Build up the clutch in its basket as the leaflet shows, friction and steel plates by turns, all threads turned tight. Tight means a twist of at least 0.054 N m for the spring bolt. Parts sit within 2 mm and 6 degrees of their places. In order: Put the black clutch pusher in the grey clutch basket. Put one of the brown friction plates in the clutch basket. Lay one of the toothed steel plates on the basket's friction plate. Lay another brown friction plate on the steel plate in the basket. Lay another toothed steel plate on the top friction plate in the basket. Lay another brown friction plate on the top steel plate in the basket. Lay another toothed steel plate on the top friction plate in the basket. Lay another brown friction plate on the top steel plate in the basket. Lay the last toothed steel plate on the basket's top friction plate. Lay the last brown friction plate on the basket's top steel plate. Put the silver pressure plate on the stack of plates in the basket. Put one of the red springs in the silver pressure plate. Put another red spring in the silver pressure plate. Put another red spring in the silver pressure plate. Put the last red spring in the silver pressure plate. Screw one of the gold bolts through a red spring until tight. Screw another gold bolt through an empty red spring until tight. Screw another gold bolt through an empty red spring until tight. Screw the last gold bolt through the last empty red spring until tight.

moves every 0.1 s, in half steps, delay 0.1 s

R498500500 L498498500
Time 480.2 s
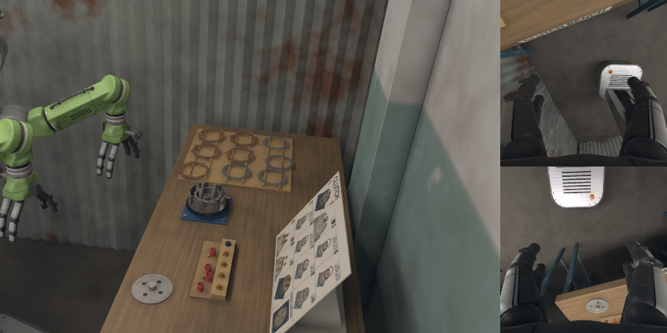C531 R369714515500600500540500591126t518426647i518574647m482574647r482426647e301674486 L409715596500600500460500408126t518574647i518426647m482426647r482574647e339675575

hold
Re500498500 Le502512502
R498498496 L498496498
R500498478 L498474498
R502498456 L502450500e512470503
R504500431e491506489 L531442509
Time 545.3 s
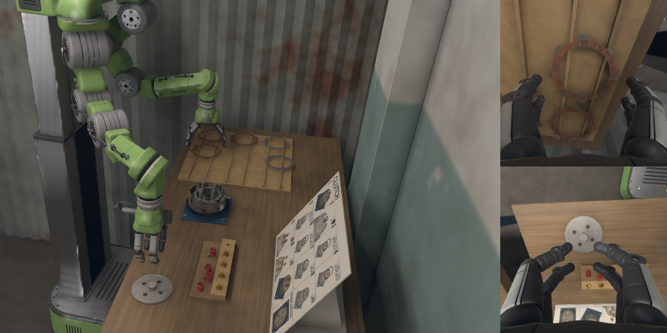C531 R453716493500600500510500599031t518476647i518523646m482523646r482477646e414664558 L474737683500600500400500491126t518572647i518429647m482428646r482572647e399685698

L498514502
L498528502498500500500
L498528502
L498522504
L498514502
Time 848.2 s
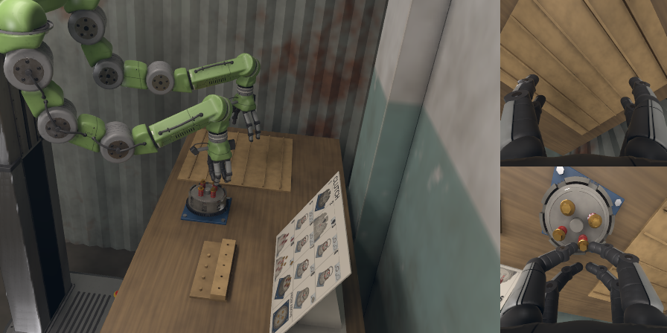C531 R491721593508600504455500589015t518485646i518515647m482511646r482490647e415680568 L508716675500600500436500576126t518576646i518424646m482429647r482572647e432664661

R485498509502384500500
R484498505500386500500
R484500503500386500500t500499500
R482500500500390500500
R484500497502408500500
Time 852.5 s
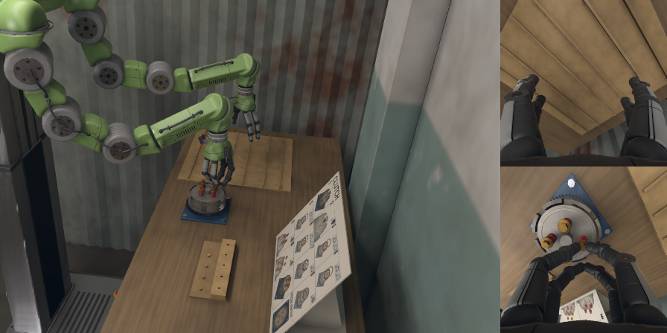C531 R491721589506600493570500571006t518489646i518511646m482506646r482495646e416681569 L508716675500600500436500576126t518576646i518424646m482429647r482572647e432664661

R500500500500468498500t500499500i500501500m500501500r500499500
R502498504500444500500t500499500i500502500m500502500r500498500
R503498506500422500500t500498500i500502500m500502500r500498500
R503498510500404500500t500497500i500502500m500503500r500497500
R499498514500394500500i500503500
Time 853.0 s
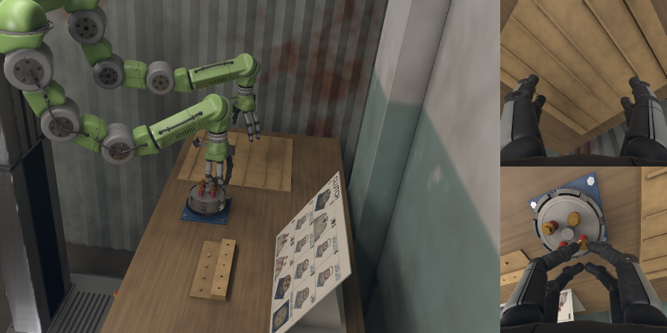C531 R492721590509600497529500596012t518486646i518514647m482509646r482492646e416681568 L508716675500600500436500576126t518576646i518424646m482429647r482572647e432664661

R495498514500390500500t500499500
R493496513500390498500i500501500m500504500r500494500
R491498511500392500500m500504500
R489498511500392500500
R487498509502390500500m500502500r500497500
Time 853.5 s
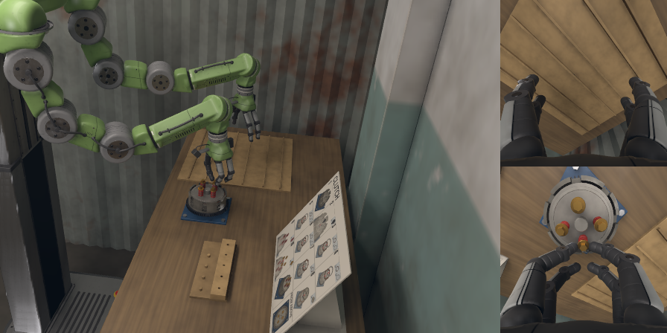C531 R491721594507600506435500576015t518485646i518516647m482514646r482486646e415680567 L508716675500600500436500576126t518576646i518424646m482429647r482572647e432664661

R484498505502390500500
R484498503500392500500
R484498499500392500500
R482500498500392500500
R484502495500402500500
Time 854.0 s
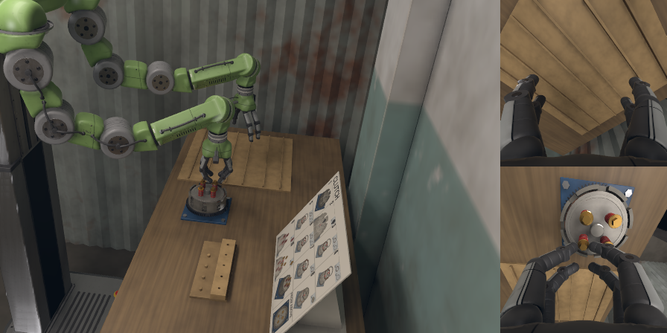C531 R487721596498600509401500486015t518485647i518516647m482515646r482484646e416676567 L508716675500600500436500576126t518576646i518424646m482429647r482572647e432664661

R488500495500424500500
R492498495502452500500
R496498496502478500500
hold
hold
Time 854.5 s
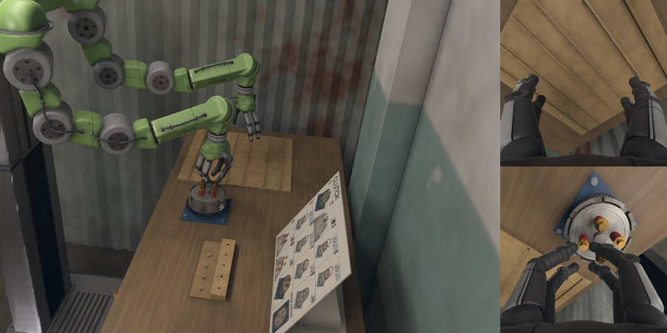C531 R485721595494599508420500440015t518485647i518516647m482515646r482484646e416673567 L508716675500600500436500576126t518576646i518424646m482429647r482572647e432664661

hold
Rt500505500i500495500m500496500r500504500
hold
Rt500505500i500495500r500504500
Rt500499500i500500499m500496501r500504501
Rm500496500r500504500
Rm500495500r500505500
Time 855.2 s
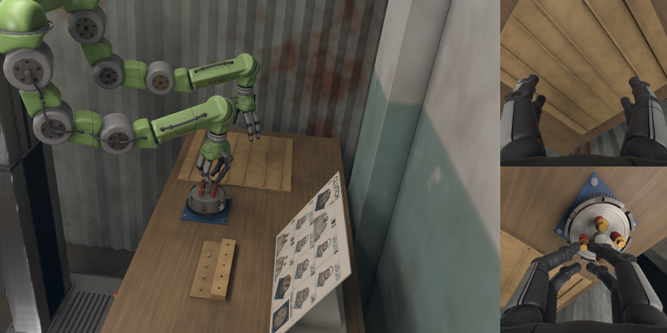C531 R485721595494599508419500441009t518488647i518513647m482511646r482489647e416673567 L508716675500600500436500576126t518576646i518424646m482429647r482572647e432664661

Rm500494500r500506500
Rt500502499i500499499m500498499r500502499
Rt500505498i500494498m500495497r500506497
Rt500506498i500492498m500493496r500507496
R498498498500510500500t500506498i500492497r500507496
R500500500500528500500t500506498i500491497m500492496r500508496
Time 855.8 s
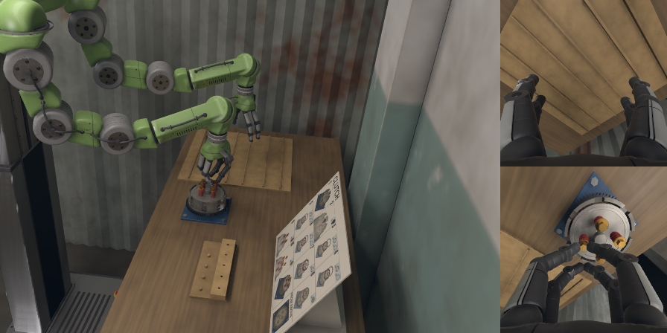C531 R485721595494599508419500441007t518489646i518512646m482506646r482494646e416673567 L508716675500600500436500576126t518576646i518424646m482429647r482572647e432664661

R504500502500558500500t500508497i500490496m500490495r500510495
R510500501500590500500i500489496m500489495r500511495
R512500501500610500500t500509497m500489495
R514500497500616500500
R513500493500616500500
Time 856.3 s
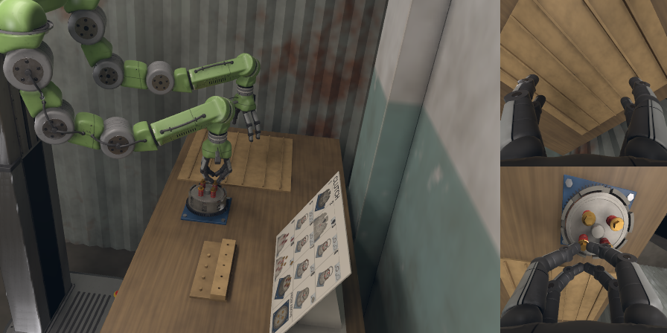C531 R488721596499600510400500499006t518489646i518511646m482506645r482494645e416676567 L508716675500600500436500576126t518576646i518424646m482429647r482572647e432664661

R511500491500616500500
R509500487500618498500
R507500485500618500500
R505500484500618500500
R501500484500616500500
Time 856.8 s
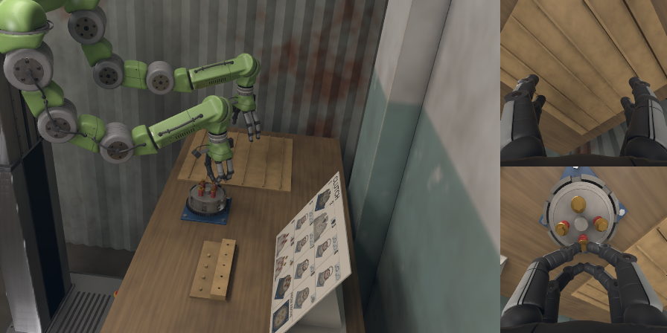C531 R491721593508600505452500588006t518490646i518512646m482506645r482494645e415680567 L508716675500600500436500576126t518576646i518424646m482429647r482572647e432664661

R496500482500616500500
R494500482500616500500t501508496i500488495
R493500485498604500500
R491500489498582500500
R493500493500552500500
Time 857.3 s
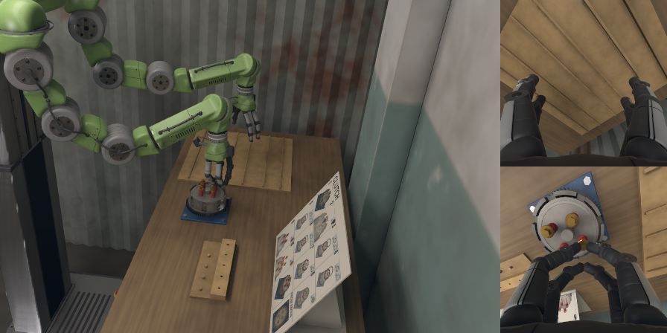C531 R491721589508600495552500586006t518490646i518512646m482506645r482494645e416682568 L508716675500600500436500576126t518576646i518424646m482429647r482572647e432664661

R496500496500522500500
hold
hold
R498500498500490500500t500506497i500491496m500492496r500508496
R498500500500478500500t500502499i500497499m500497499r500503499
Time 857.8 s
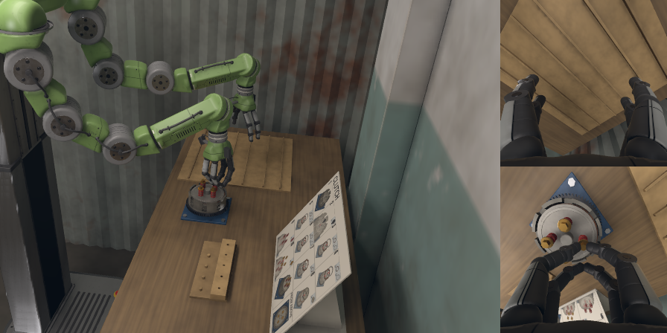C531 R491721588507600493570500571006t519489646i518511646m482506645r482494645e416682569 L508716675500600500436500576126t518576646i518424646m482429647r482572647e432664661

R500498504500456500500t500499500i500501500m500501500r500499500
R503498506500434500500t500499500m500501500r500499500
R503496510500412500500t500498500i500502500m500502500r500498500
R501496512500398500500t500497500i500502500m500502500r500498500
R499498512500394500500t500497500i500503500m500503500r500497500
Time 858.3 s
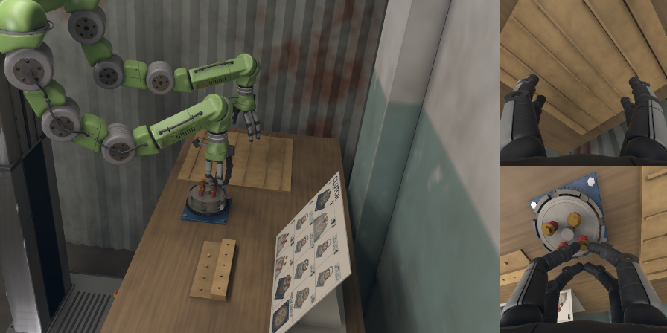C531 R492721590509600497529500596010t519487646i518513646m482507646r482492646e416681568 L508716675500600500436500576126t518576646i518424646m482429647r482572647e432664661

R497498512502392500500i500501500
R493498511502392498500m500505500r500495500
R489498511500392498500m500505500
R487498509500390500500r500496500
R487496507500390500500i500500501m500503501r500497501
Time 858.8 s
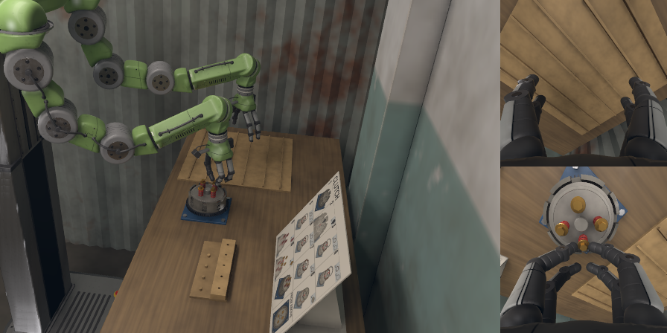C531 R491721594507600506435500576015t519484646i518515646m482512646r482487646e415680567 L508716675500600500436500576126t518576646i518424646m482429647r482572647e432664661

R484498503500390500500
R482500502500392500500
R482500500502392500500
R484500495502394500500
R485500493500414500500
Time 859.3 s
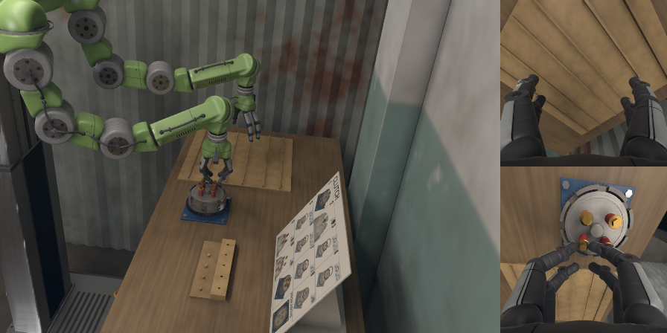C531 R487721596499600510401500485015t519484646i518515647m482515647r482485647e416676567 L508716675500600500436500576126t518576646i518424646m482429647r482572647e432664661

R490500495500438500500
R494498497500466500500
hold
hold
hold
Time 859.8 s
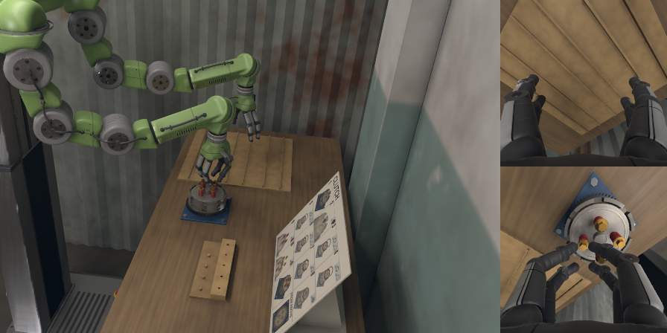C531 R485721595494600508420500441015t519484646i518515647m482515647r482485647e416673567 L508716675500600500436500576126t518576646i518424646m482429647r482572647e432664661

Rt500505500i500494500m500495500r500505500
hold
Ri500494499m500495500r500505500
Rt500499500i500499499m500495500r500505500
Rm500495500r500505500
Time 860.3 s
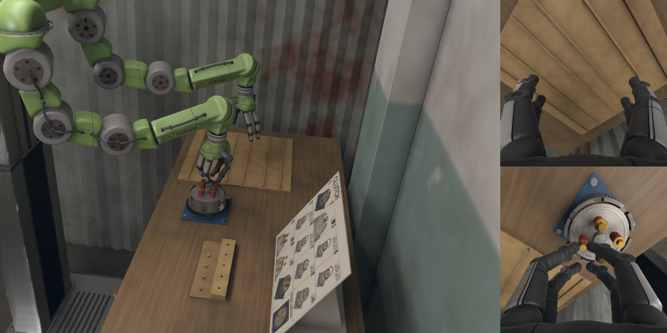C531 R485721595494600508419500441009t519487647i518512647m482511647r482489647e416673567 L508716675500600500436500576126t518576646i518424646m482429647r482572647e432664661

Rm500495500r500505500
Rt500503499i500496499m500497499r500503499
Rt500507497i500491496m500493496r500507496
R500500500500508500500i500490497
R500500500500526500500t500507498i500490496m500493496r500507496
R504500502500552500500t500507498i500489496m500492496r500508496
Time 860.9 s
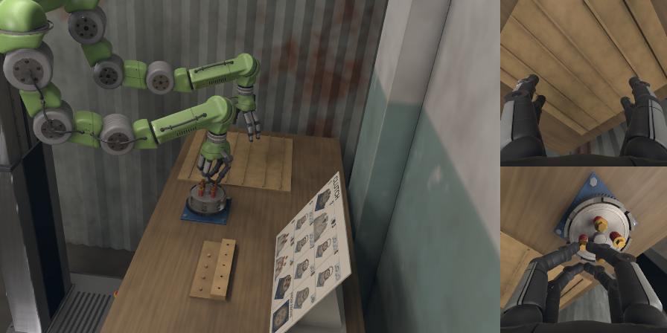C531 R485722595494600508418500443007t519488646i518511646m482506646r482494646e416673567 L508716675500600500436500576126t518576646i518424646m482429647r482572647e432664661

R508500503500580500500t500509497i500489496m500490496r500510496
R512500501500598498500t500509496i500487495m500489495r500511495
R512500499500604498500t500509496i500486494
R512500495502604500500
R511500493502604500500
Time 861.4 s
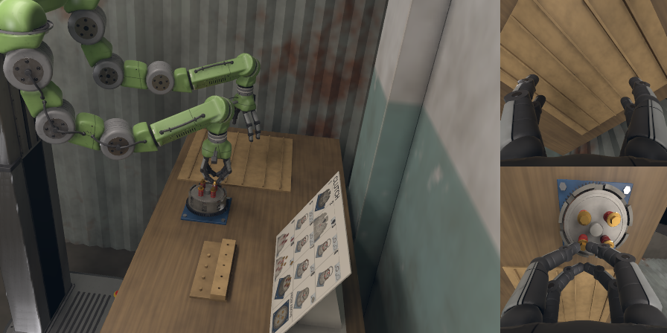C531 R488721596501600509401500512006t519489646i518510646m482506646r482494646e416677567 L508716675500600500436500576126t518576646i518424646m482429647r482572647e432664661

R509500489500604498500
R509500487500604498500
R507500485500604500500
R505500484500606500500
R501500484498604500500
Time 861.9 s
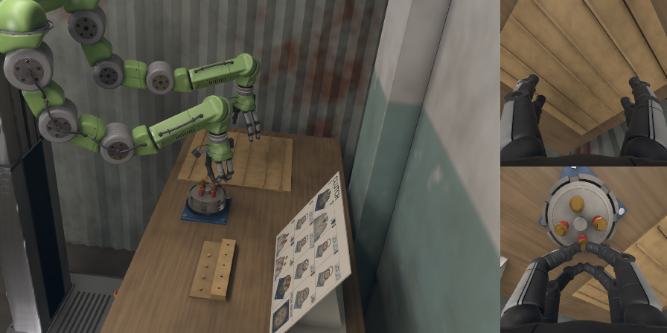C531 R491721594508600505453500588006t519489646i518510646m482506646r482494646e416681567 L508716675500600500436500576126t518576646i518424646m482429647r482572647e432664661

R498500482498604500500
R497500484500592500500
R495500488500572498500
R495500490500546498500
R496500494500520500500
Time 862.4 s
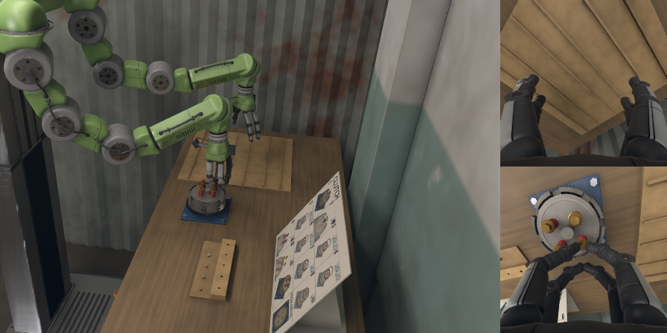C531 R492722590509600497536500593006t519489646i518510646m482506646r482494646e416682568 L508716675500600500436500576126t518576646i518424646m482429647r482572647e432664661

hold
hold
R498500498498490500500t500505498i500493497m500494497r500506497
R498500500498478500500t499500500i500500501m500499500r500501500
R498498504500456500500t500499500i500501500m500501500r500499500
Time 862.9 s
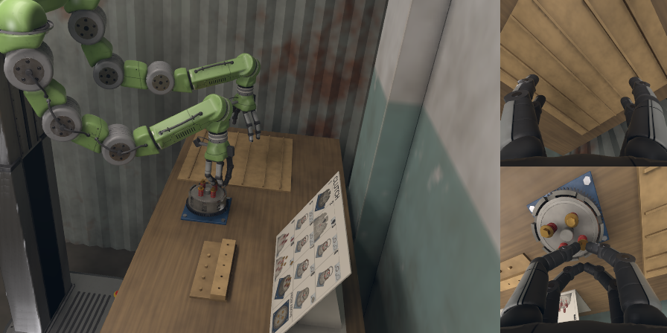C531 R492721590509600496543500591006t519489646i518510646m482506646r482494646e416682568 L508716675500600500436500576126t518576646i518424646m482429647r482572647e432664661

R499498508500432500500t500498500i500502500m500502500r500498500
R499498510500412500500t500498500i500502500m500502500r500498500
R497498512500398500500t500497500i500503500m500503500r500497500
R493498513500392500500i500503500
R491500511500394500500t500499500
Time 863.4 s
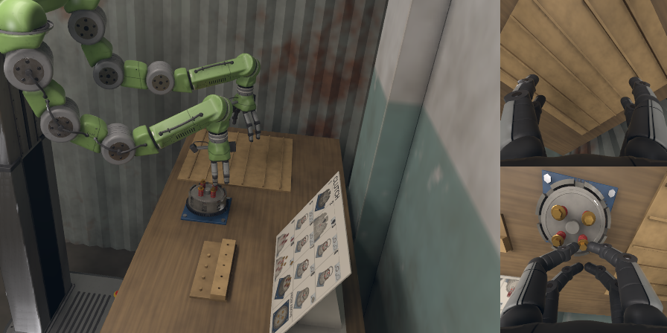C531 R492721592509600502478500598012t518486647i518514647m482509646r482491646e416681568 L508716675500600500436500576126t518576646i518424646m482429647r482572647e432664661

R491500509502414498500m500505500r500495500
R490500505502436500500
R494498501500466500500m500504501
hold
Rr500499501
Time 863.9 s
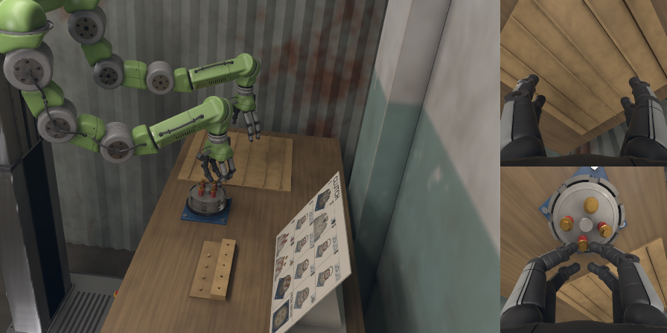C531 R490722595506600507421500562015t518485647i518516647m482514646r482486646e415680567 L508716675500600500436500576126t518576646i518424646m482429647r482572647e432664661

Rm500501500
Rt500503500i500497500m500497500r500502501
Rt500505500i500494500m500494500r500505500
Rt500505500r500506500
Rt500505500i500497500m500494500r500506500
Rt500499500i500500499m500494500r500506500
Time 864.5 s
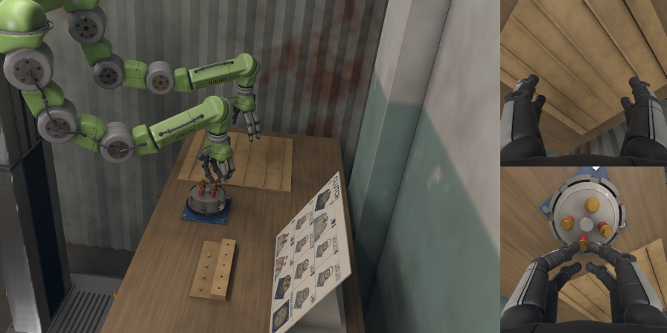C531 R490721595506600507421500562009t518488647i518513647m482510647r482490647e415680567 L508716675500600500436500576126t518576646i518424646m482429647r482572647e432664661

Rt500502499i500497499m500498499r500502499
Rt500507497i500488496m500492496r500508496
Ri500489496
R498500498500502500500t500508497i500489496m500492496r500508496
R500500496500516500500t500508497i500488495m500491496r500509496
R501500494500534500500t500509496i500487494m500490495r500510495
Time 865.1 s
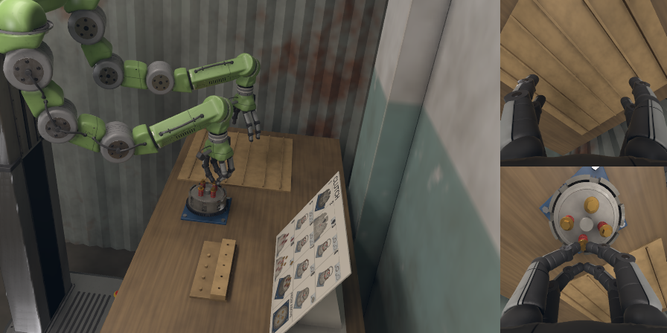C531 R490721595506600507422500563006t518489647i518511647m482506646r482494646e416680567 L508716675500600500436500576126t518576646i518424646m482429647r482572647e432664661

R503500492500562498500t500510496i500486494m500489495r500511495
R503500488500588498500t500511495i500484493m500488494r500512494
R503500486500598500500t500512495i500483492m500487493r500513493
R503500486500596500500i500482492m500486493r500515493
R501500488500572498500t501514494i500481491m500484492r500516492
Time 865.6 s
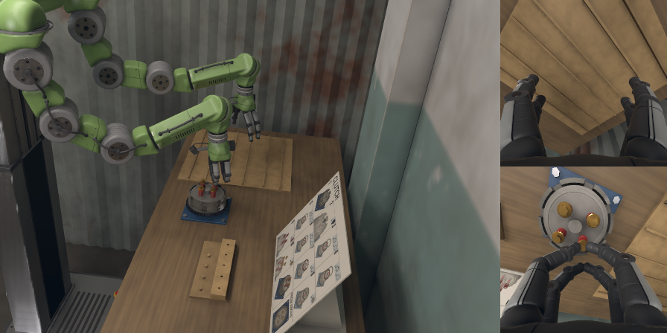C531 R492721592509600502480500598005t518489647i518511647m482505645r482494645e416681568 L508716675500600500436500576126t518576646i518424646m482429647r482572647e432664661

R497500492500546498500t501515493i500479490m500483491r500517491
R497502494500528500500
R497502494500520500500t501517492i500477489m500481490r500519490
R497500494500512500500t501518491i500476488m500480489r500520489
Ri500475487m500479488r500521488
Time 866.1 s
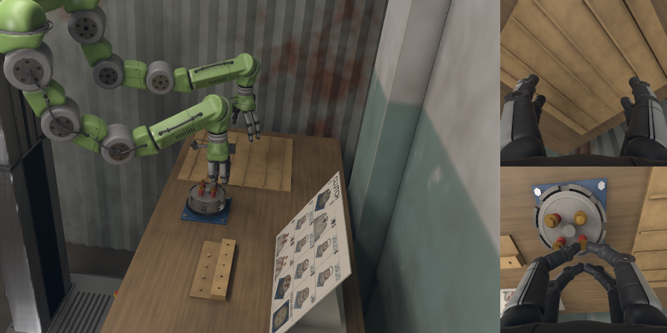C531 R492721591509600499516500599005t518489647i518511647m482505645r482494645e416682568 L508716675500600500436500576126t518576646i518424646m482429647r482572647e432664661

Rt501519490i500473485m500478487r500522487
Rm500477486r500524486
Rt501516492i500478489m500482490r500519490
Rt500505498i500492497m500494497r500507497
Rt500499500i500501500m500501500r500499500
Rt500498500m500501500r500499500
R498502498t500498500i500502500m500501500r500498500
Rt500498500i500502500m500502500r500498500
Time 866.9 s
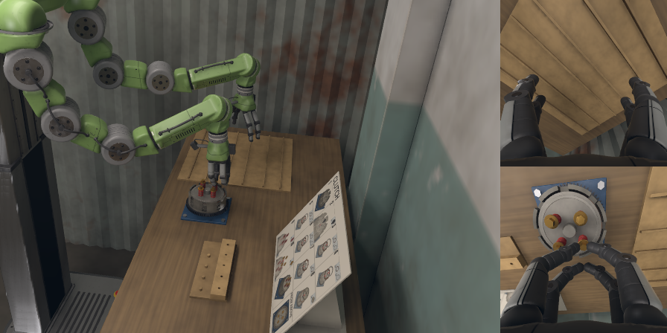C531 R492721591509600499517500599009t518488647i518512647m482507646r482493646e416682568 L508716675500600500436500576126t518576646i518424646m482429647r482572647e432664661

Rt500494500i500506500m500507500r500493500
Rt501493500i500508500m500509501r500491501
Ri500508500m500508501
Rt501499500i500502500m500505501r500495501
Ri500499500m500503500
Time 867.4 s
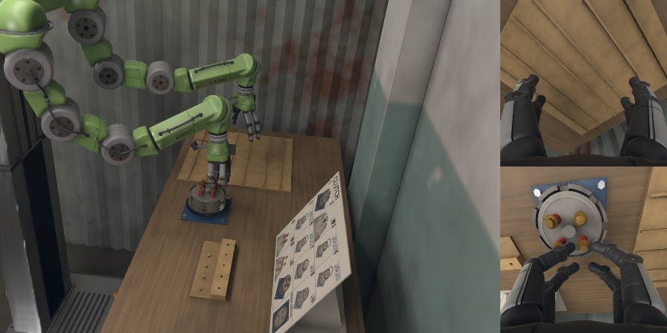C531 R492722591509600499517500599024t518480647i518520647m482516646r482484646e416682568 L508716675500600500436500576126t518576646i518424646m482429647r482572647e432664661

Rt500502500m500502500
Rr500499500
Ri500499500
hold
R498494498t500497500i500502500m500503500r500497500
R498478496t500492500i500508500m500508500r500492500
R493462491t500487500i500513500m500513500r500487500
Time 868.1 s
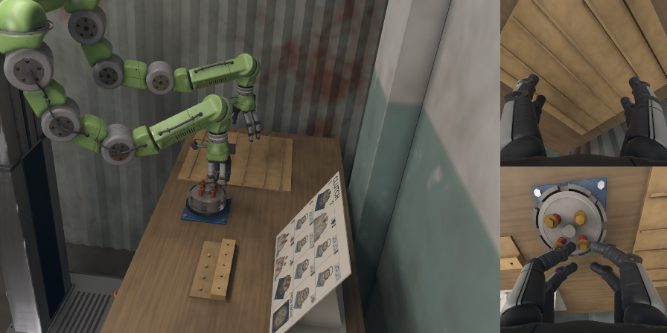C531 R492721591509600499516500599023t519481647i518519647m482519646r482481647e416682568 L508716675500600500436500576126t518576646i518424646m482429647r482572647e432664661

R481454464500500502500t500484500i500517500m500517500r500483500
R468452434500500504500t500483500i500518500m500518500r500481500
R456458409501500506500
R449464396501500508500m500508500r500492500
R446468388501500508500
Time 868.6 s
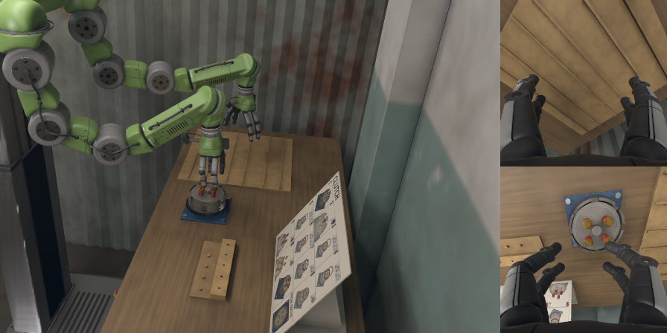C531 R485710576507600499516500599066t519459647i518541647m482541647r482459647e412679562 L508716675500600499436500576126t518576646i518424646m482429647r482572647e432664661

R448468390501500508500
R451470400499500508500
R458474413499500508500
R468480434
R478486456500500504500
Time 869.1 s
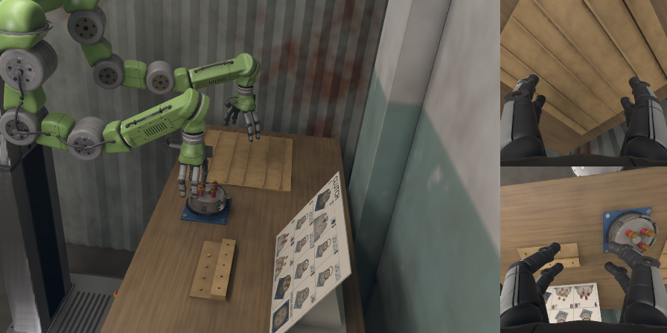C531 R473702550502600500516499599069t519458647i518542647m482543647r482457647e401670552 L507716675500600500436500576126t518576646i518424646m482429647r482572647e432664661

R488494477
R493498491498500502500
Re498474502
hold
hold
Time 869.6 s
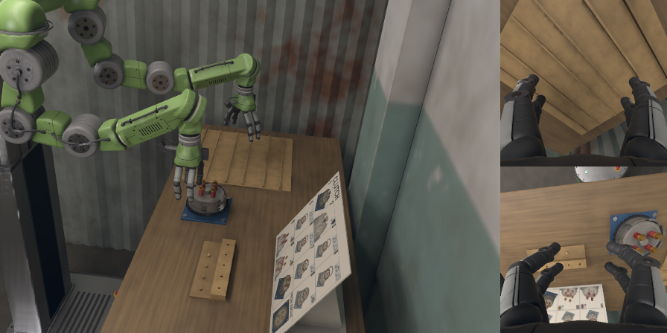C531 R471701546500600500516500599069t519458647i518542647m482543647r482457647e399666550 L508716675500600500436500576126t518576646i518424646m482429647r482572647e432664661

hold
R498500500
hold
hold
R498498500
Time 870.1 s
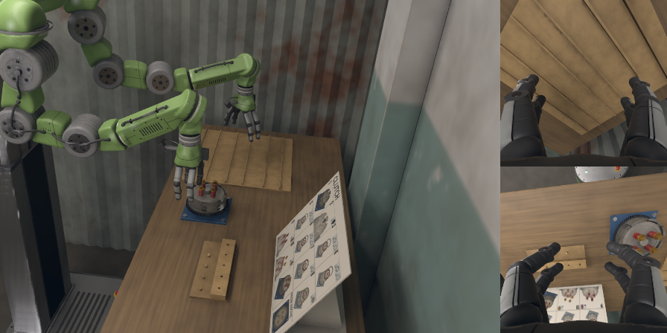C531 R471701546500600500516500599069t519458647i518542647m482543647r482457647e399666550 L508716675500600500436500576126t518576646i518424646m482429647r482572647e432664661

hold
hold
hold
hold
hold
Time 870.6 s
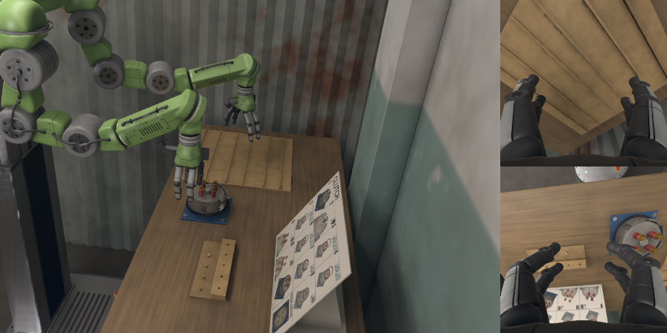C531 R471701546500600500516500599069t519458647i518542647m482543647r482457647e399666550 L508716675500600500436500576126t518576646i518424646m482429647r482572647e432664661

done
